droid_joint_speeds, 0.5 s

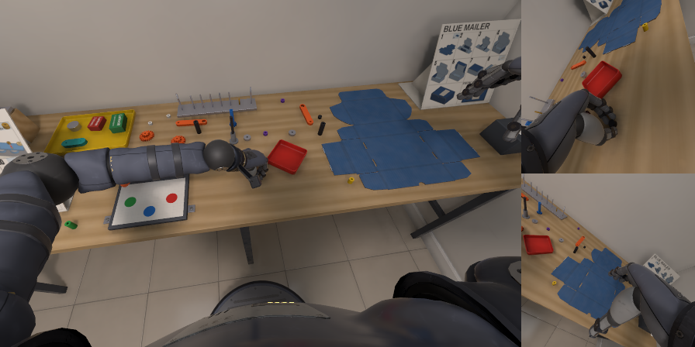R joints 45 122 -39 119 110 -51 8, 378 -478 1129, 0 0 -100, 100 0 0, 96, tips 15 -12 123, 21 106 124, 4 106 125, -13 107 122, -28 104 102. L joints 70 23 -99 97 -133 44 -142, 495 -48 816, 0 0 -100, -62 79 0, 11, tips 14 -31 125, 24 -58 125, 6 -56 126, -10 -40 66, -22 -39 59. Torso joints 697. Base. Camera 120 -10 1396, 56 -8 -83, -14 -99 0

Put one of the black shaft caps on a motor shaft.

[0.01, 0.01, 0.00, 0.01, 0.00, 0.00, 0.00, 0.00, 0.000, 0.000, 0.000, 0.000, 0.000, 0.000, 0.000, 0.000, 0.000, 0.000, 0.000, 0.000, 0.000, 0.000, 0.000, 0.04, 0.05, 0.02, 0.06, 0.03, 0.03, 0.01, 1.00, 0.003, -0.025, -0.009, -0.004, 0.010, -0.005, 0.000, 0.010, -0.006, 0.000, 0.000, -0.006, 0.002, 0.000, -0.005, 0.000, 0.000, 0.000, 0.000]
